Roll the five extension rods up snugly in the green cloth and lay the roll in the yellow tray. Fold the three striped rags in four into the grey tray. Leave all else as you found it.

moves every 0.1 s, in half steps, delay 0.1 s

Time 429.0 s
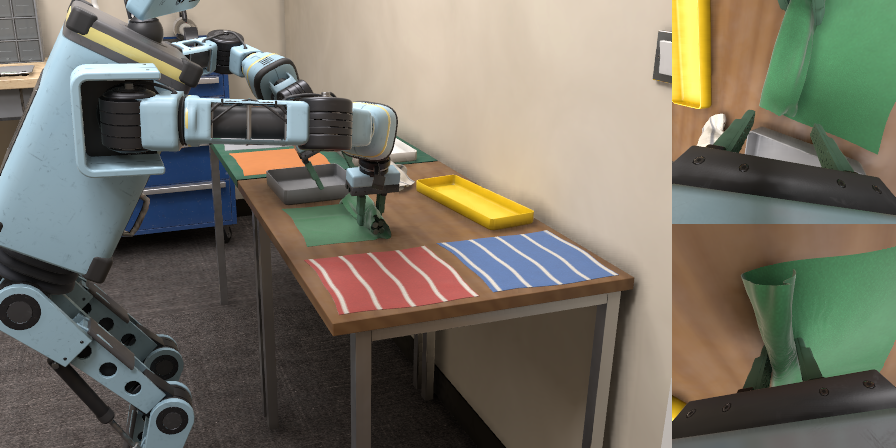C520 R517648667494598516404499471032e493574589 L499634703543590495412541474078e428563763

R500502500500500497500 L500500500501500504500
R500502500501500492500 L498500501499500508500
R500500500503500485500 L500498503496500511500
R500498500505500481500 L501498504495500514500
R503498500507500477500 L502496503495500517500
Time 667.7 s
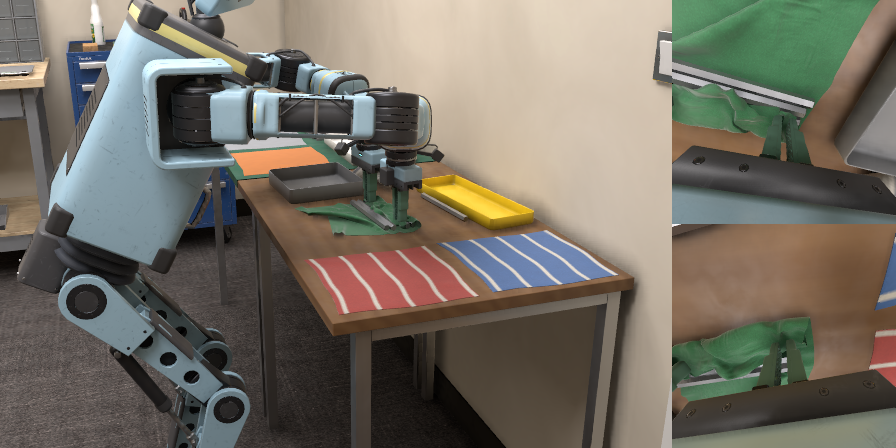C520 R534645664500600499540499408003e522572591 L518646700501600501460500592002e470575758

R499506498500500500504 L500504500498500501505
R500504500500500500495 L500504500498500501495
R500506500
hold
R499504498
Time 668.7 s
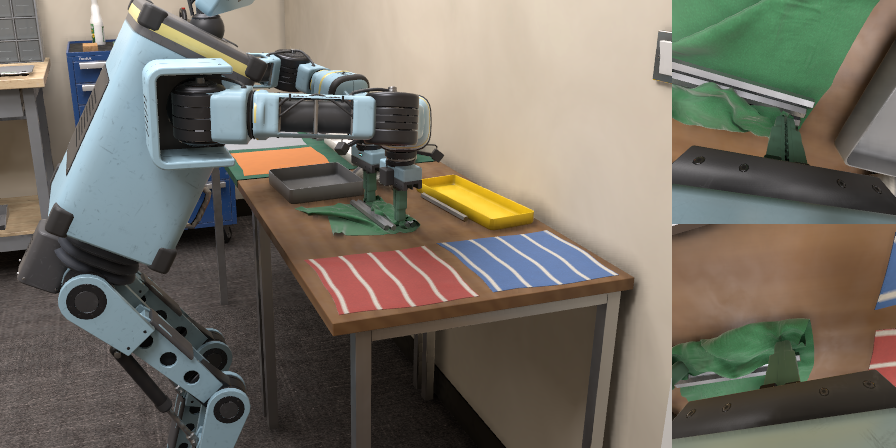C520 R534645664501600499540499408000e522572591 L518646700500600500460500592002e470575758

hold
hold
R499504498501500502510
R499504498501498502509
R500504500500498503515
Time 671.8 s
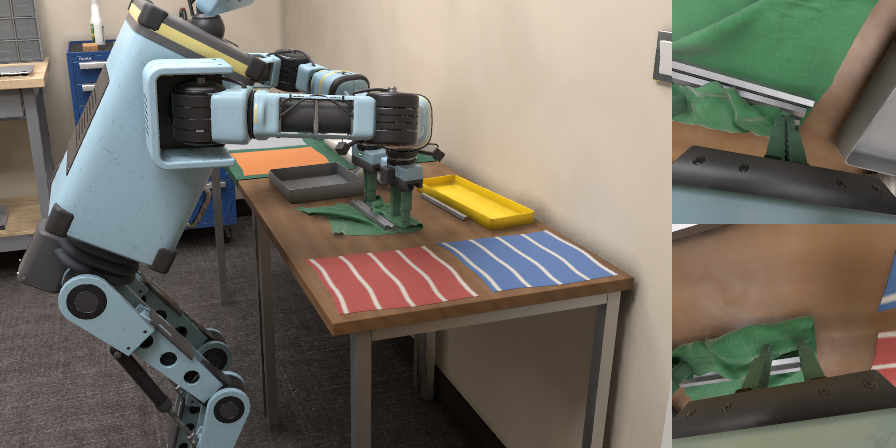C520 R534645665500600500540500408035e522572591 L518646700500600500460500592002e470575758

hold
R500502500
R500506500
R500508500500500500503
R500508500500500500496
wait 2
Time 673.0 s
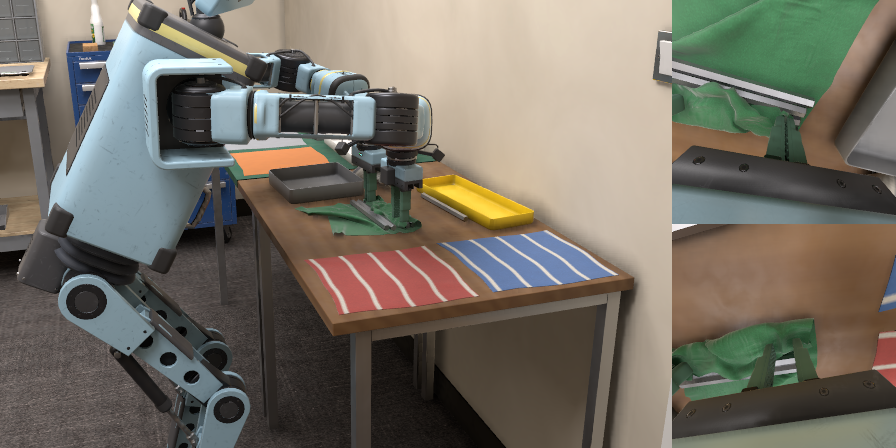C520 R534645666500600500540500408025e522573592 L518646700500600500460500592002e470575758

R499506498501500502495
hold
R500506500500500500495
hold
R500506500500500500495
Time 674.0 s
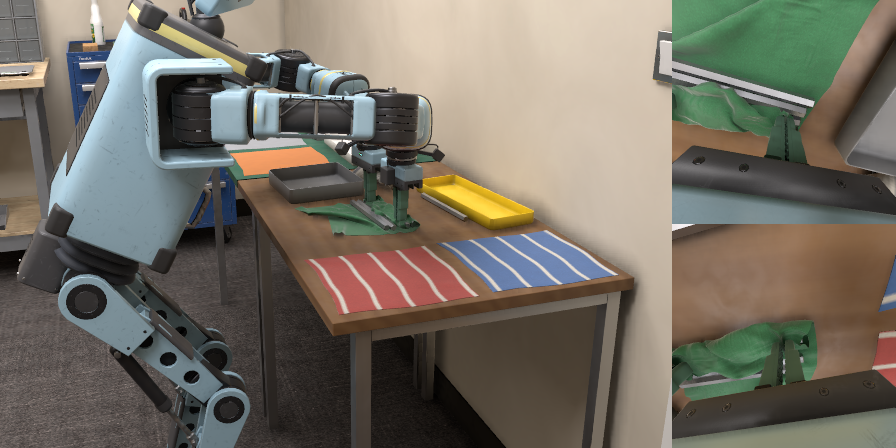C520 R534645666500600500540500408002e522573592 L518646700500600500460500592002e470575758

hold
hold
hold
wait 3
R500502497 L500500500
R500496497 L500496503
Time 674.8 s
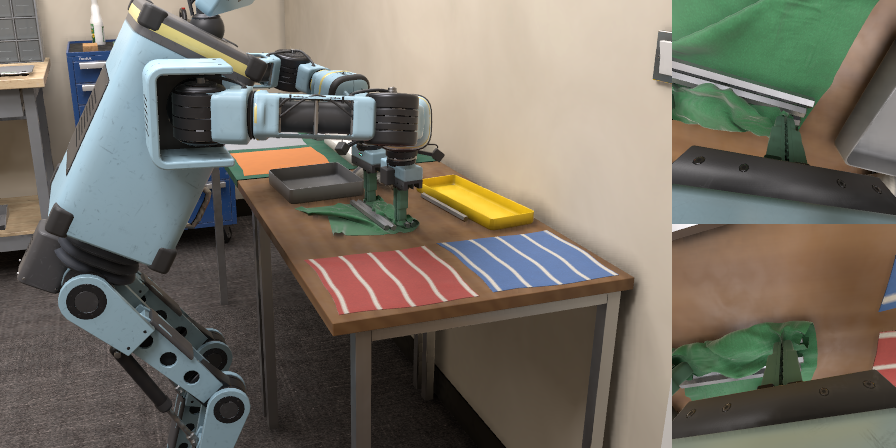C520 R534645665500600500540500408002e522573591 L518646700500600500460500592002e470575758

R502490496 L498490504
R500484497501498502500 L498484507
R499482496 L495482507
R498482494 L494484505
R496486495 L492488503
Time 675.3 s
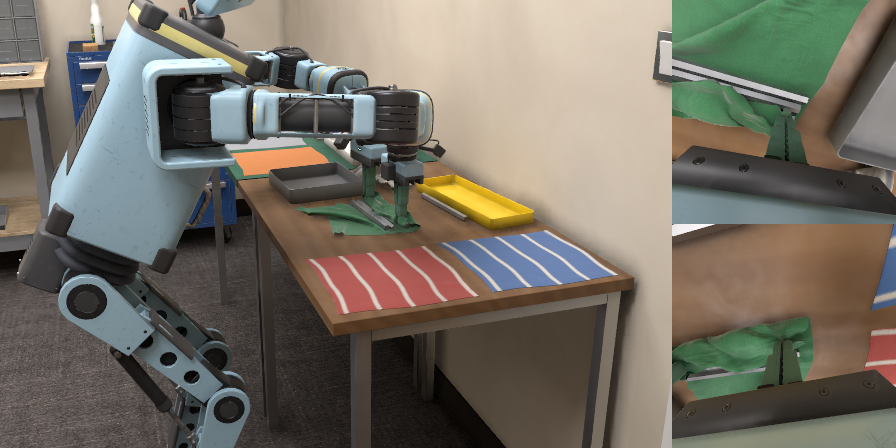C520 R534641664499600500541501409002e522571589 L517642702500600500460500592002e469573760

R496490495 L494490502
L497494502
hold
hold
hold
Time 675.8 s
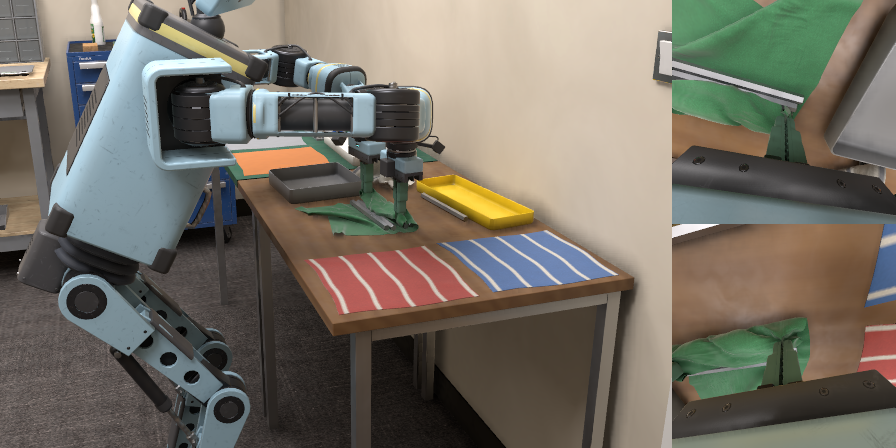C520 R534640664499600501541501409002e522570589 L516641702500600500460500592002e468572761

R497496500 L498498501
R495492497499500498500 L495494504
R492490493 L492490503
R489492493 L490492503
R487496493 L484496500
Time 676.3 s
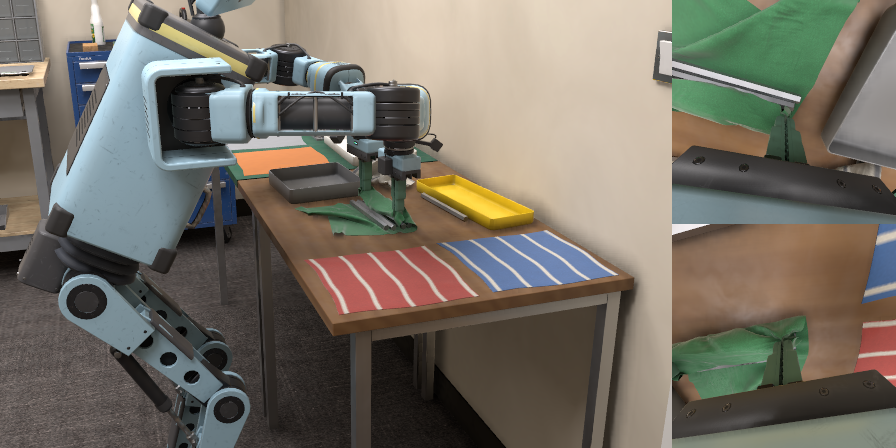C520 R532638663500600500541500409002e522569588 L515639703500600500460500592002e467572762

R484502492 L482502496
R482508494 L483508495
R483512495 L486514498
R489516496 L489518499
R492518496 L494520499
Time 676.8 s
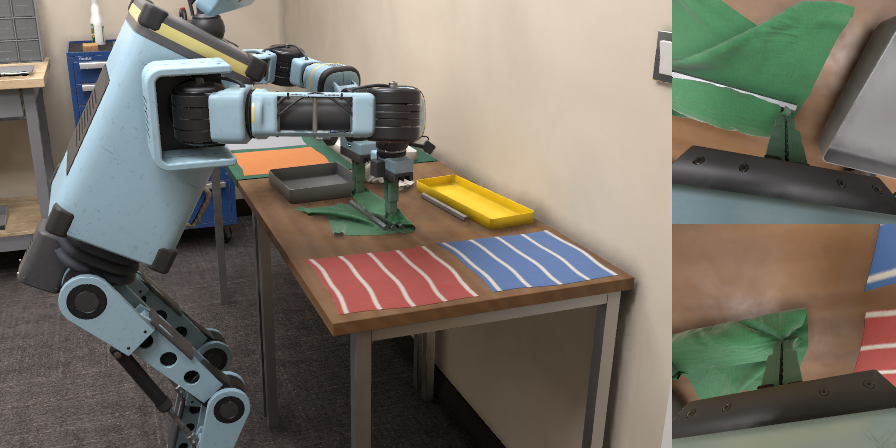C520 R528640661500600500541500409002e522570586 L511642702500600500460500592002e466573763

R499518498 L500518500
R503516500 L504514502
R507512502 L505510503
R507508502 L505508503
R506504501 L504504502
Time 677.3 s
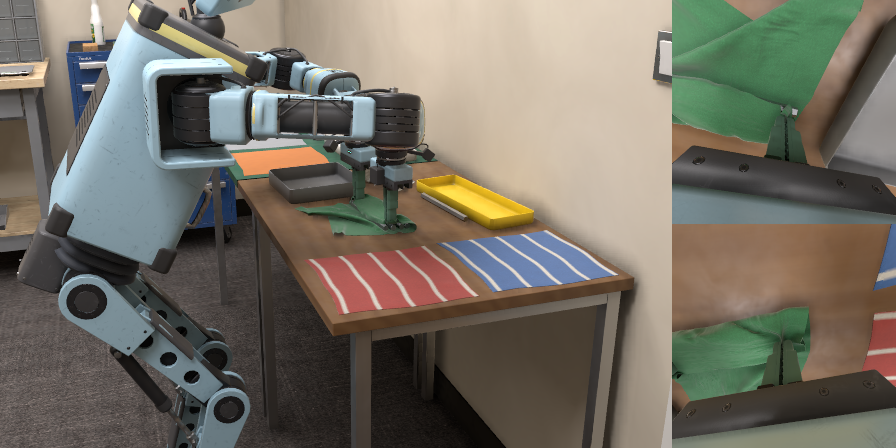C520 R529644662500600500540500409002e522572587 L512645702500600500460500592002e467575763

hold
hold
hold
R497500500
R495500497 L497500500
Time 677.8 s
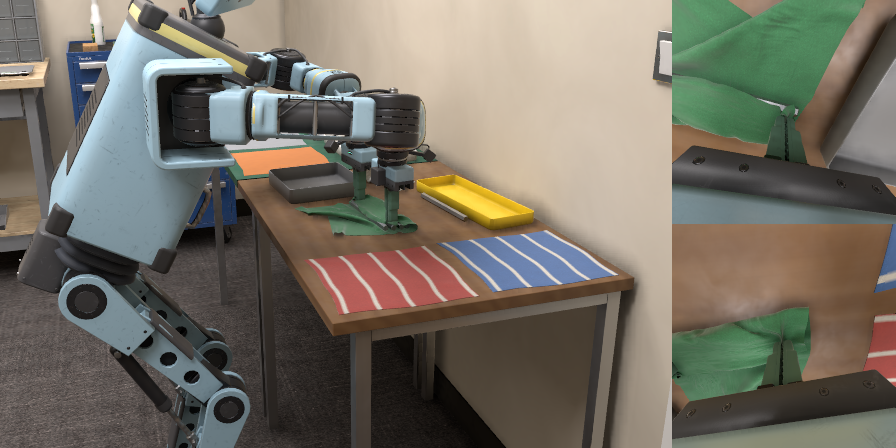C520 R529644662500600500541500409002e522572587 L512645702500600500460500592002e467575763

R492498496 L494498499
R490498497 L493498498
R489498496497502500500 L492498499
R489500496 L492500499
R490500497 L494500499
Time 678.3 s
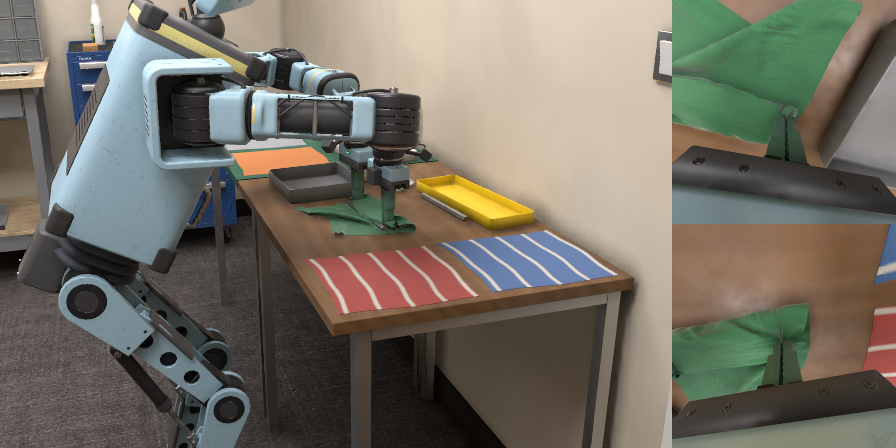C520 R526644661500600499540499408002e522572586 L510645701500600500460500592002e466575763

L496500498
R499500498
R499500498
hold
hold
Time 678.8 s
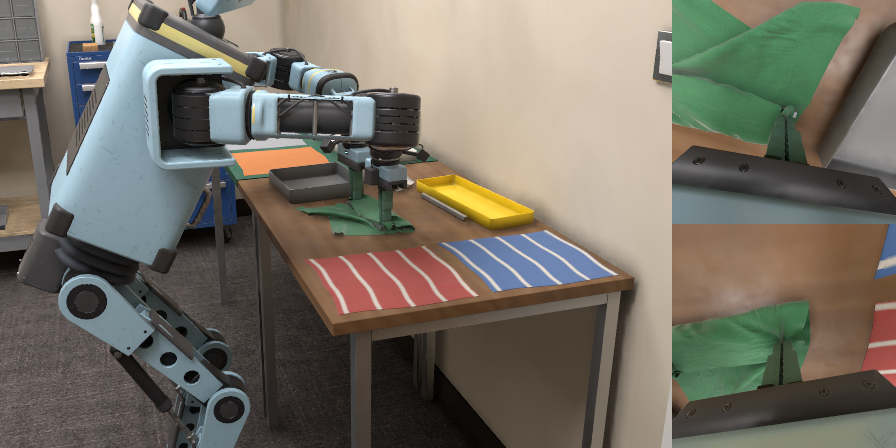C520 R525644660500600499540499408002e522572586 L510645701500600500460500592002e466575763

hold
hold
R503504500 L501502502
R504506502501498502500 L501504502503498500500
R507506502 L504506502
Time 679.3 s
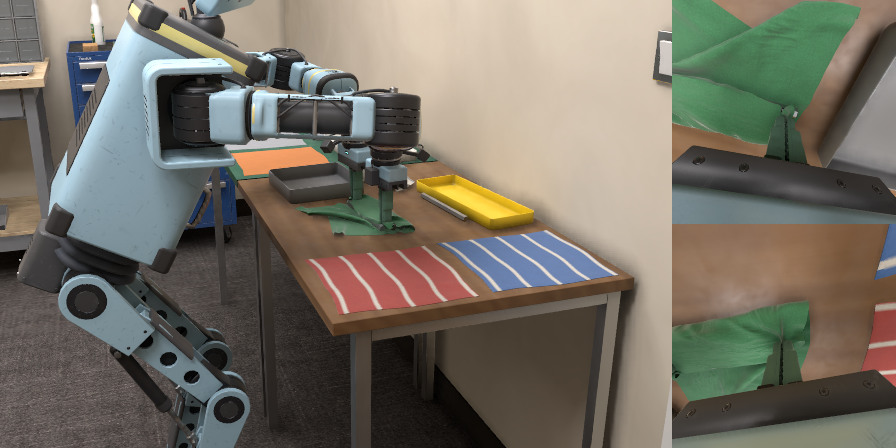C520 R526644661500600499540500408002e522572586 L510645701500600500459500591002e466575763

R508504501 L507502502500500500500
R512502503502500499500 L510500503
R515500503 L512500506
R518500504 L515500506
R519500505 L517500505
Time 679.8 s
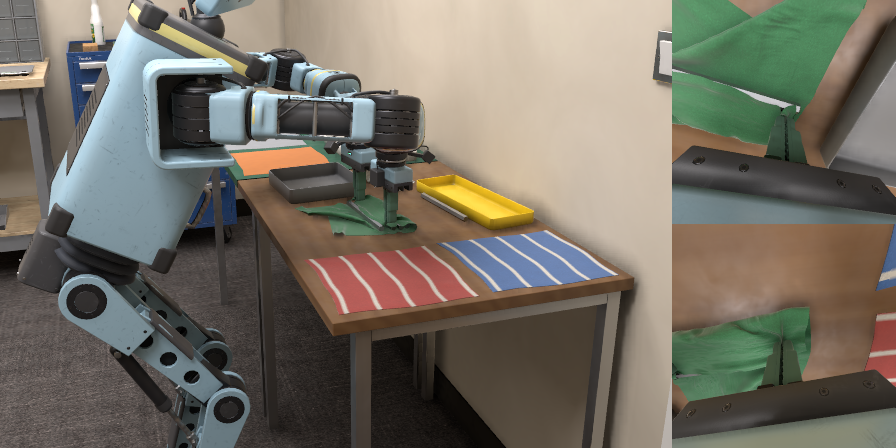C520 R529645662500600501540501409002e522573586 L513646702500600500459500591002e467575762

R519500505 L517500505
R519500505 L517500505
R517500505 L515500506
R512500503 L511500504
L507500502
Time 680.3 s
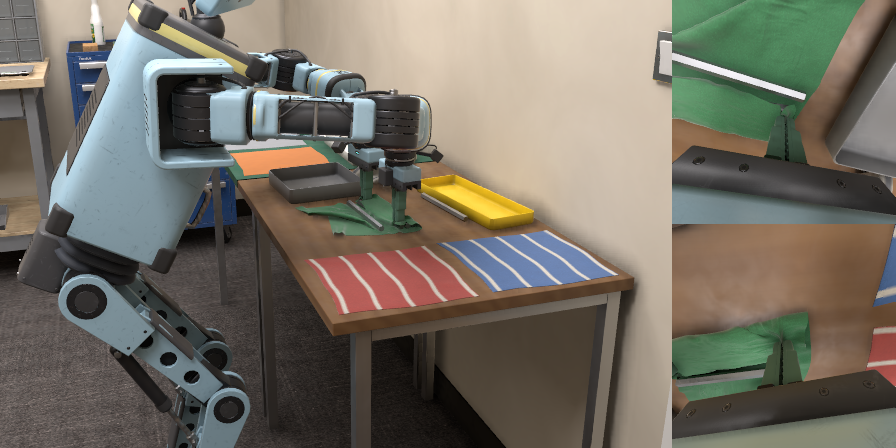C520 R534645663500600500540501409002e522573588 L517646703500600500459500591002e468575761

hold
hold
hold
R501498502 L500498500
R500494500 L500494500
R500488500 L498488501
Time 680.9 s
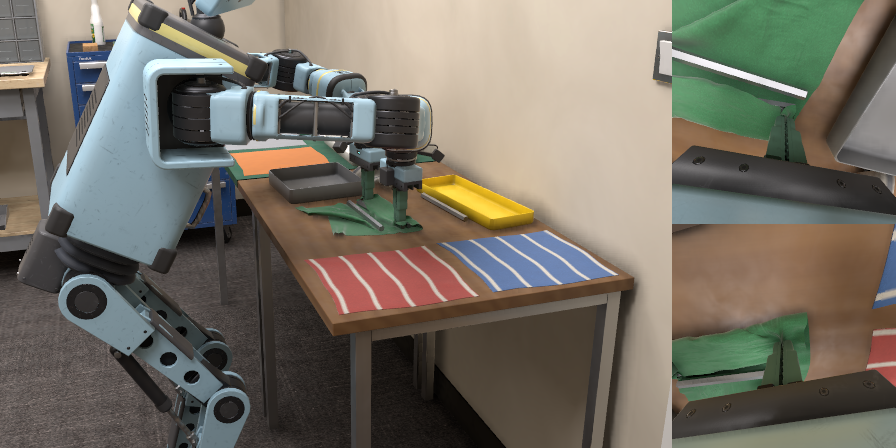C520 R534644663500600500540500409002e522573588 L517645703500600500459500591002e468575761

R497486500497500500500 L497488500
R493492498 L494492499
R490498497 L490496497
R486500495e499492493 L486498495
R482500494e500490490 L482500494
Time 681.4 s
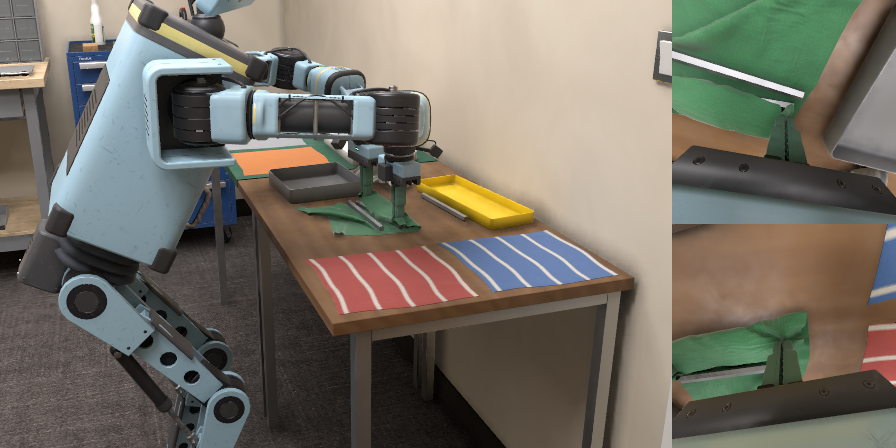C520 R532642663500600499540499409002e522571588 L515643703500600500459500591002e467574762

R479500493 L481502495
R481500495 L481502495
R485498494 L485500497
R489502496 L489502499e497494505
R493506498 L493506498
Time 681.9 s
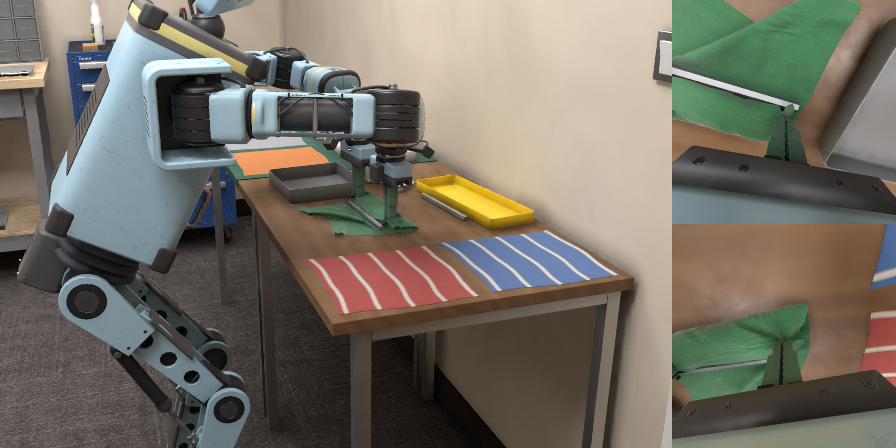C520 R528642661500600499540499409002e522570586 L511643701500600500459500591002e466574763

R496512498 L497510500
R497512500 L497512500
R500510500 L500510500
L500506500
hold
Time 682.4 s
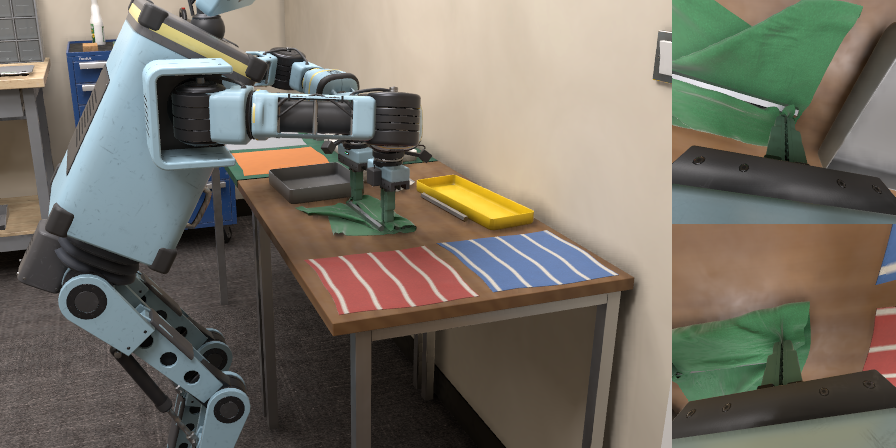C520 R527645661500600499540499409002e522572587 L510646701500600500459500591002e467575763

hold
R499502498
R499504498503500500500 L498502501
hold
L500500500498502501500
hold
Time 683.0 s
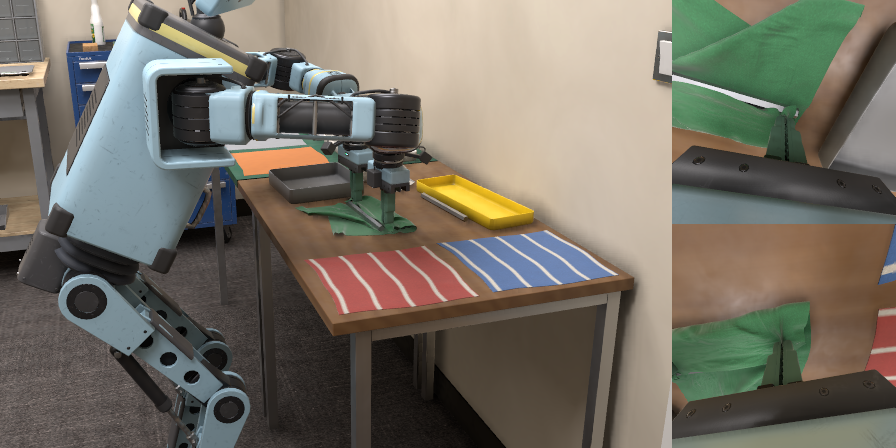C520 R527645661500600501540501409002e522572586 L510646701500600500460500591002e466575763

L501502502500500500500
hold
hold
R503502500 L501500502
R507502502 L504500502
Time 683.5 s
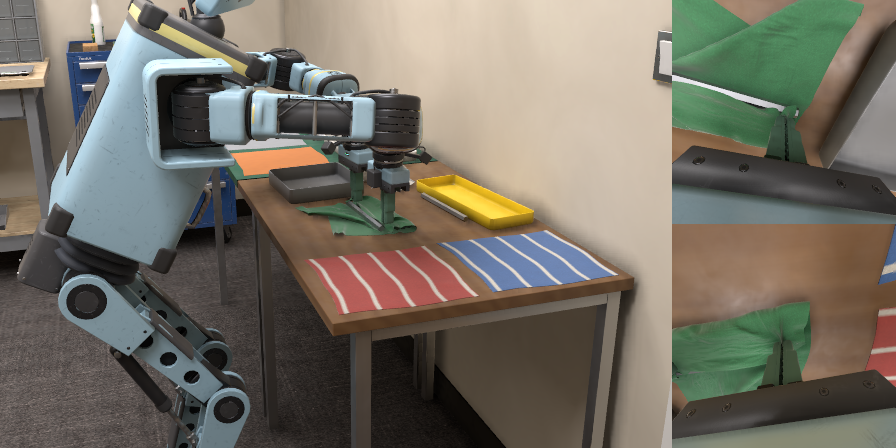C520 R527645661500600501540501409002e522572586 L510646701500600500460500592002e466575763

R510502503 L508500504
R512502503 L510500503
R515502503 L512502503
R517502505 L514502505
R517502505 L514500505
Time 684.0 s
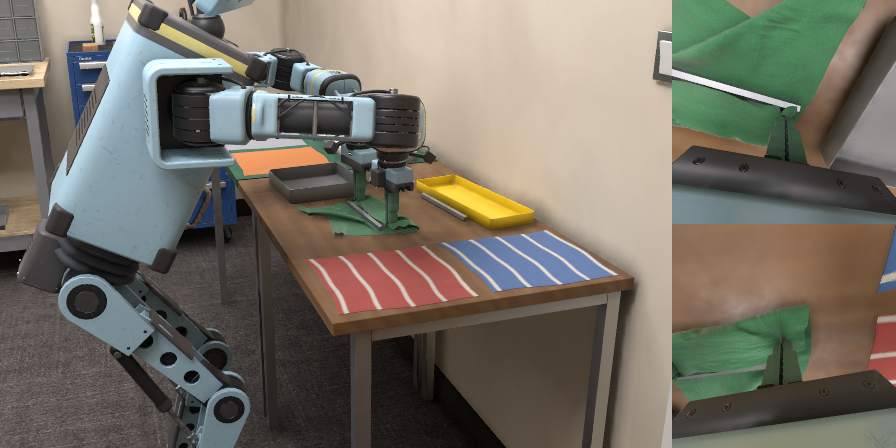C520 R530645662500600501540501409002e522572587 L513646702500600500460500592002e467575762

R517502505497500500500 L515502503
R518502504 L515502503
R518502504 L514502505
R518502504 L512502503
R515502503 L512502503
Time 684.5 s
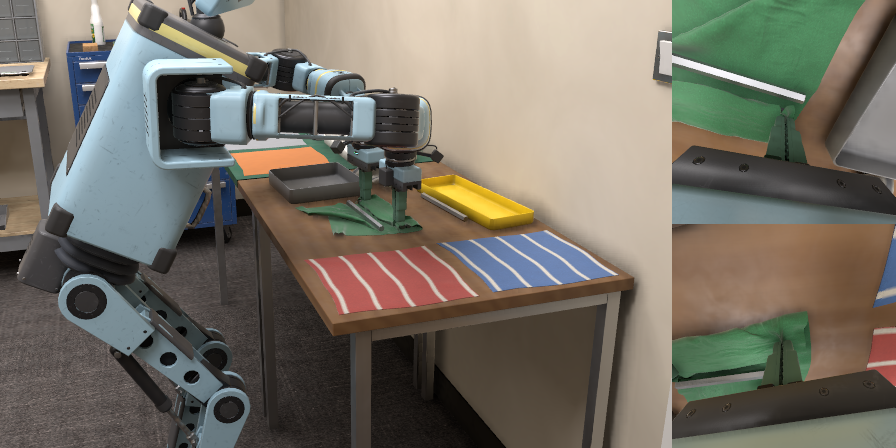C520 R534645663500600500540500409002e522573590 L516646703500600500460500592002e468575761

R512504503 L510502503
R510504503 L508502504
hold
hold
hold
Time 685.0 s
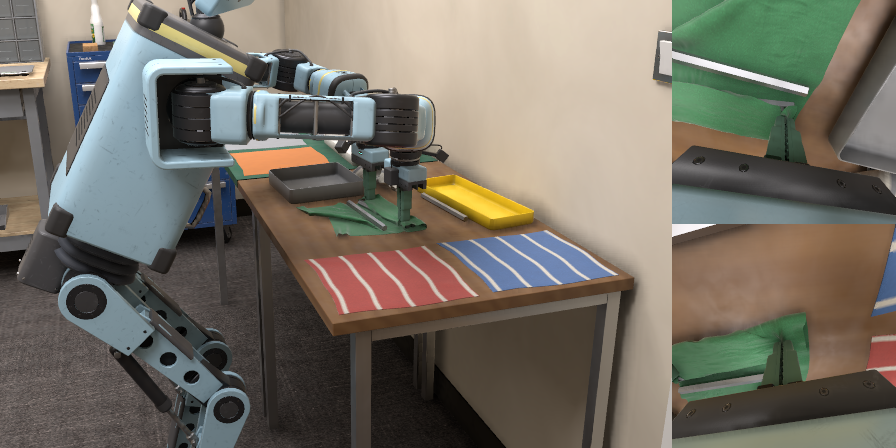C520 R536645664500600499540500409002e522573590 L518646704500600500460500592002e468575761

R503500500 L500496500
R503496500 L500492500
R503490500 L500486500502498499500
R502484499502500499500 L497482500
R499480498 L492478499
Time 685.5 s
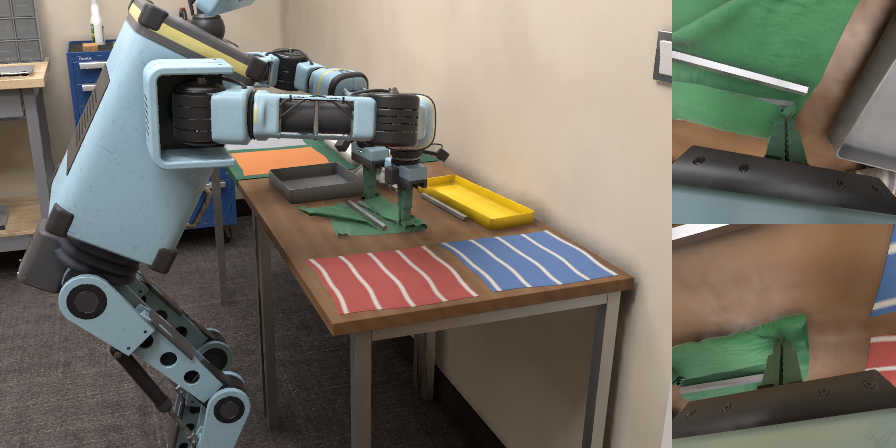C520 R537644664500600500540500409002e522572590 L518644703500600500459500591002e468574761

R496482498 L486480498
R490490497 L482490496
R485502494 L478502494
R485510494 L477510493
R486514495 L481516495
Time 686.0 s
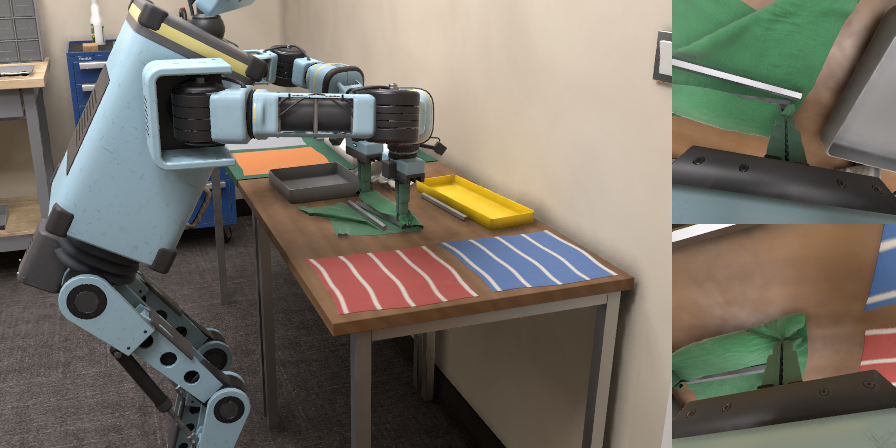C520 R534641663500600500540500409002e522571588 L514641702501600500459500591002e467573763

R490516497 L488518497
R496516498 L492520499
R499514498 L496518498
R499510498 L498512501
L500506500
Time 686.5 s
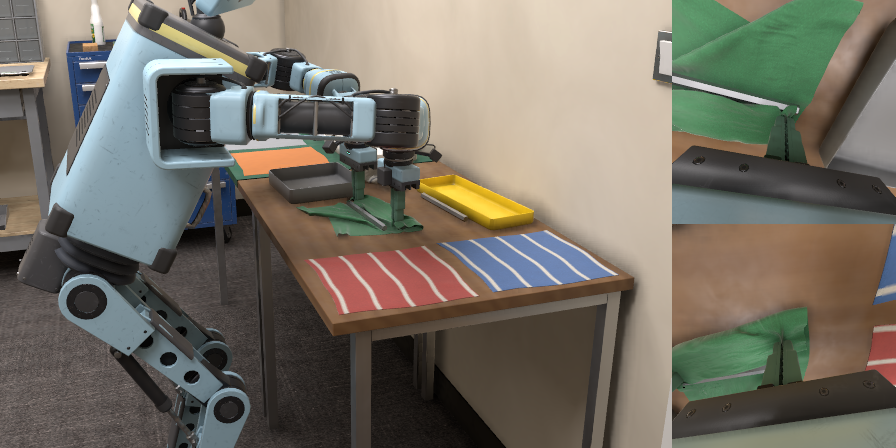C520 R532645663500600500540500409002e522573588 L511646701500600500459500591002e467575763

hold
hold
hold
hold
R503504500 L502502503
